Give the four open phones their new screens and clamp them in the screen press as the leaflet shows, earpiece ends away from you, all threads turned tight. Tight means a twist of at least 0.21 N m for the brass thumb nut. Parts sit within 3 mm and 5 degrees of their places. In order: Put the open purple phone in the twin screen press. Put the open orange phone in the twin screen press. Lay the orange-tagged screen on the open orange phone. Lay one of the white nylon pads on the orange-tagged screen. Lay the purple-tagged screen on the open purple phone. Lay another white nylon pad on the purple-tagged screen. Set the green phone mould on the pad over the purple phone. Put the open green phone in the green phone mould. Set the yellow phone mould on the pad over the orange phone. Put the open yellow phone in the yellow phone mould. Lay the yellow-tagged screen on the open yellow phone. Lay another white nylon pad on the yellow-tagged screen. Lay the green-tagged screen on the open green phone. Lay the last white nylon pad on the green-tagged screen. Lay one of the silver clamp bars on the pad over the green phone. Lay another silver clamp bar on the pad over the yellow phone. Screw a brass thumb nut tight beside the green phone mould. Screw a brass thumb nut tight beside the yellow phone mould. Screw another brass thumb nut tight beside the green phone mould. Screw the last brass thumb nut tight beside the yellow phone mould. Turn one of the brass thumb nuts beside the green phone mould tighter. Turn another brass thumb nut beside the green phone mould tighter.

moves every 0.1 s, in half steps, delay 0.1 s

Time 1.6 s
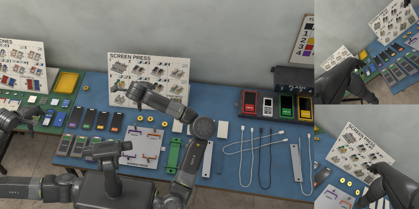C555 R461846501500600500519500598096t515488623i521606624m504606625r487607622l472604602e527822444 L349835463501600500481500402096t515512623i521394624m504394625r487393622l472396602e306837393

hold
hold
hold
hold
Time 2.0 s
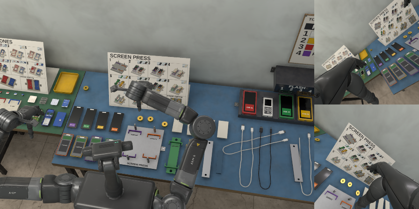C555 R461846501500600500518500598096t515488623i521606624m504606625r487607622l472604602e525822446 L348835462500600500482500402096t515512623i521394624m504394625r487393622l472396602e305836393

hold
hold
hold
hold
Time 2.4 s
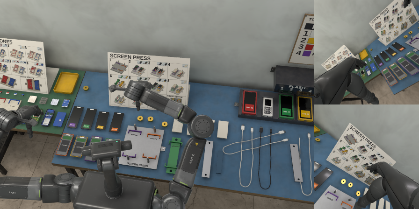C555 R460846502500600500518500598096t515488623i521606624m504606625r487607622l472604602e525822446 L347835463501600500482500402096t515512623i521394624m504394625r487393622l472396602e305837393

hold
hold
hold
hold
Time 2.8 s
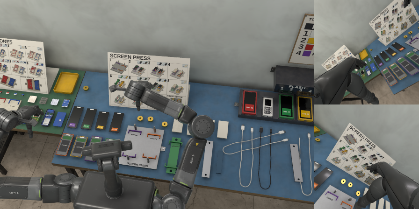C555 R460846502500600500518500598096t515488623i521606624m504606625r487607622l472604602e525822446 L348835463500600500482500402096t515512623i521394624m504394625r487393622l472396602e305837393

Li501500500m501500500r500516501l500505502
Li502500500r500543492l502529507
Li502500500m502500500r502562465l506558491
Lr503547448l507558463
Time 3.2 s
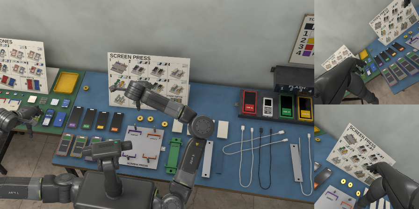C555 R460846502500600500518500598096t515488623i521606624m504606625r487607622l472604602e525822446 L348835463500600500482500402096t515512623i522395624m505394625r487426618l473415608e305837393

Ll505532455
Ll501507470
Ll500499487
Lr500499496
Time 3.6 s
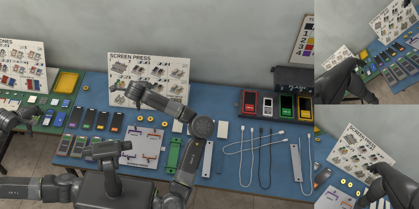C555 R460846502500600500518500598096t515488623i521606624m504606625r487607622l472604602e525822446 L348835463500600500482500402096t515512623i523394624m506394625r490460571l479462565e305837393

hold
Ri501500500m501500500r500484501l500495502 Lr500500498
Ri502500500r500456492l502471507 Lr500500499
Ri502500500m502500500r502438465l506442491
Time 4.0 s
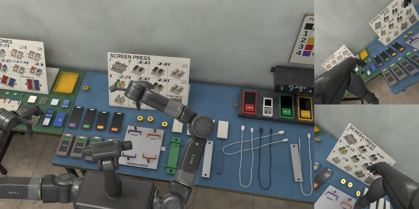C555 R460846502500600500518500598096t515488623i522605624m504606625r487596623l472600604e525822446 L348835463500600500482500402096t515512623i523394624m506394625r490460567l479461560e305837393

Rr503453448l507442463
Rr502479458l505468455
Rr501497481l501493468
Rl500500490
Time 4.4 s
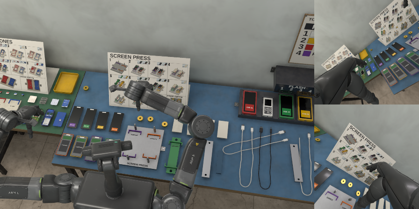C555 R460846502500600500518500598096t515488623i523606624m506606625r490539571l479538568e525822446 L348835463500600500482500402096t515512623i523394624m506394625r490460567l479461560e305837393

Rr500500498l501500498
Rr500500498l501500498 L504500499500502500500
Rr500500498 L507510504497510501500
Rr500500498 L515528513496522501500e496518520
L523546522493536502500e494526527
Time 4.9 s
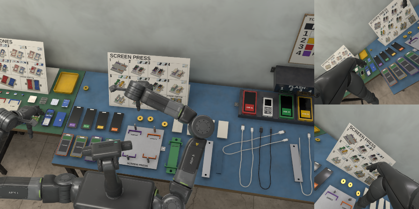C555 R460846502500600500518500598096t515488623i523606624m506606625r490539568l479538561e525822446 L348836463500600500480500402096t515512623i523394624m506394625r490460567l479461560e305837394

Rr500501499l500501499 L535564528491548501500
Rr500501499 L549576532491562501500
L563586532492572500500e497548564
L577592530494580498500e501548570
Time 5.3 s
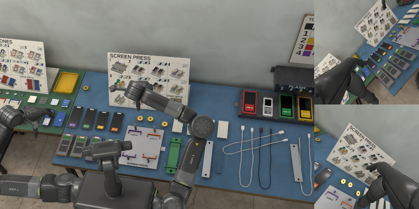C555 R460846502500600500518500598096t515488623i523606624m506606625r490540567l479539560e525822446 L352845467499600495457495410096t515512623i523394624m506394625r490460567l479461560e304843401

L589592523497584497500
L596588515501586496500
L600584508504586493500e516538576
L601578500505582491500e519530573
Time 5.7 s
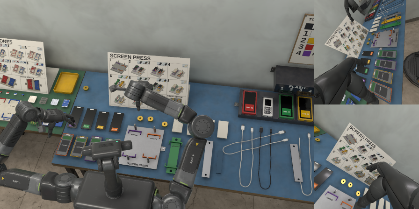C555 R460846502500600500518500598096t515488623i523606624m506606625r490540566l479539560e525822446 L369865473496600493414493450096t515512623i523394624m506394625r490460567l479461560e305853416

L595568492505576491500e522518565
L582554486507564492500e521510555
L567542485507552492500e518510543
L550530486504538493500e513506531
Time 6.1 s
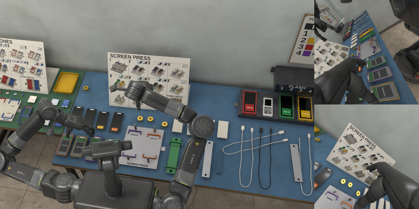C555 R460846502500600500518500598096t515488623i523606624m506606625r490540566l479539560e525822446 L387879473499600497400499498096t515512623i523394624m506394625r490460567l479461560e309857429

L533518489502524494500
L515506492
L506502495501504498500
hold
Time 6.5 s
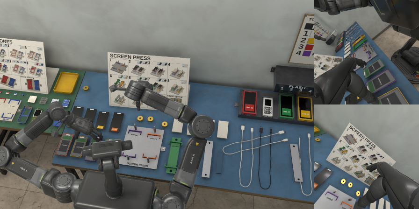C555 R460846502500600500518500598096t515488623i523606624m506606625r490540566l479539560e525822446 L394883471502600499401502517096t515512623i523394624m506394625r490460567l479461560e312858434

hold
hold
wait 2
L503494497
hold
